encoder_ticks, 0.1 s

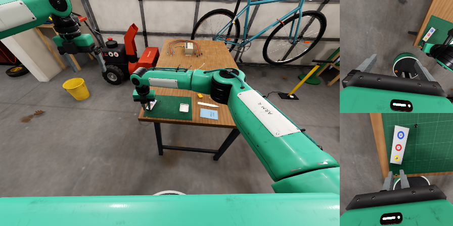R joints 88 -5 -100 63 92 -80 67, 630 131 50, 0 0 -100, 0 -100 0, 20. L joints 119 51 -104 91 108 -98 39, 609 332 314, 0 0 -100, 0 -100 0, 110. Torso joints 535. Camera 134 1 571, 66 -1 -75, -1 -100 0
3046,1995,909,2761,3099,1135,2814,20,3399,2624,860,3081,3277,935,2493,110,535

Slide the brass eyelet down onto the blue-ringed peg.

3033,2000,906,2796,3085,1143,2847,20,3396,2624,858,3082,3275,939,2493,110,538
